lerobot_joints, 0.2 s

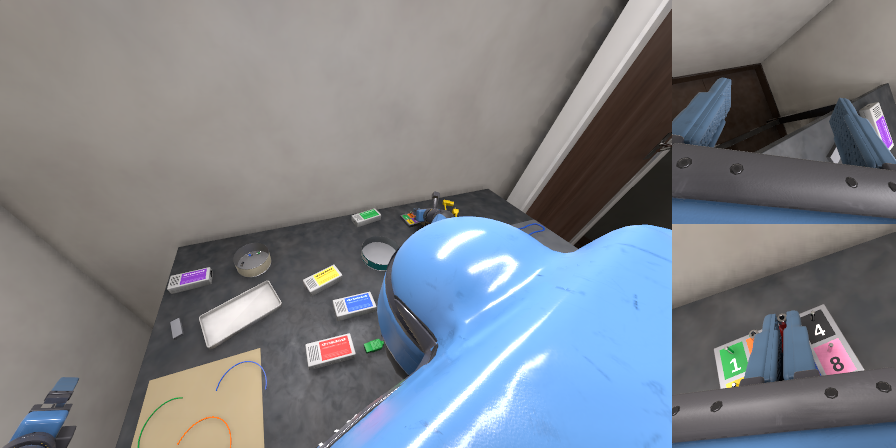R joints 75 49 35 49 -40 121, 387 -931 37, 66 -57 -50, -65 -76 0, 8. L joints 6 0 135 0 -80 -146, 549 264 130, 81 8 -58, 40 -79 45, 94. Torso joints 560. Base. Head -46 41. Camera 88 -60 694, 52 -54 -66, -72 -69 0
{"right_j1.pos": 74.8, "right_j2.pos": 49.2, "right_j3.pos": 35.3, "right_j4.pos": 48.6, "right_j5.pos": -40.4, "right_j6.pos": 120.8, "right_grip.pos": 9, "left_j1.pos": 5.9, "left_j2.pos": 0.1, "left_j3.pos": 134.7, "left_j4.pos": 0.1, "left_j5.pos": -80.1, "left_j6.pos": -146.3, "left_grip.pos": 100, "t1.pos": 560.0, "forward.pos": 0.0, "left.pos": 0.0, "turn_left.pos": 0.0, "pan.pos": -46.3, "tilt.pos": 41.3}

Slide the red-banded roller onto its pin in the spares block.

{"right_j1.pos": 74.8, "right_j2.pos": 49.5, "right_j3.pos": 34.6, "right_j4.pos": 48.9, "right_j5.pos": -40.1, "right_j6.pos": 120.3, "right_grip.pos": 0, "left_j1.pos": 5.8, "left_j2.pos": 0.1, "left_j3.pos": 134.7, "left_j4.pos": 0.0, "left_j5.pos": -80.1, "left_j6.pos": -146.2, "left_grip.pos": 100, "t1.pos": 559.9, "forward.pos": 0.0, "left.pos": 0.0, "turn_left.pos": 0.0, "pan.pos": -46.2, "tilt.pos": 41.4}
